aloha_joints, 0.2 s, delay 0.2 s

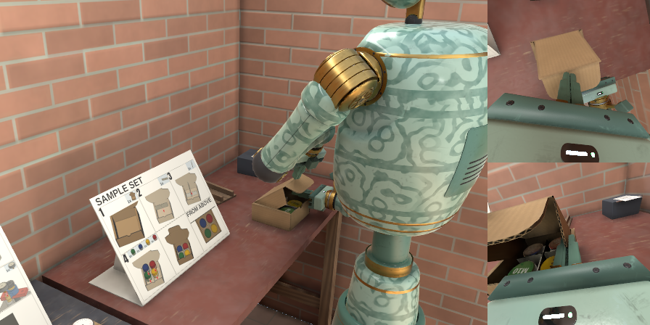R joints 31 22 -104 58 -55 -81 -10, 445 -135 77, 97 26 -2, 26 -97 0, 2. L joints 40 5 -77 96 46 -104 -81, 389 -65 178, 45 -12 -88, -24 -97 1, 0. Torso joints 487. Base. Camera -507 1050 784, 67 -65 -37, -69 -72 1
[0.692, 0.087, -1.352, 1.667, 0.797, -1.821, -1.420, 0.00, 0.542, 0.379, -1.812, 1.021, -0.952, -1.419, -0.169, 0.02, 0.487, 0.000, 0.000, 0.000]

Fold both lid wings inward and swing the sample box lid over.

[0.762, 0.121, -1.346, 1.486, 0.775, -1.574, -1.592, 0.05, 0.542, 0.379, -1.812, 1.019, -0.952, -1.420, -0.167, 0.15, 0.487, 0.000, 0.000, 0.000]
